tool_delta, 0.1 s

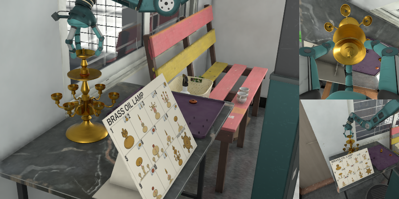R -225 387 1312, 0 100 0, 54 0 84, 81, tips 0 -48 153, 42 24 153, -43 25 153. Base. Camera 718, 1 40 92, 100 -3 0

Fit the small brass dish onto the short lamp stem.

R500500501500500501502t500499500i500500500m500500500 B500500500
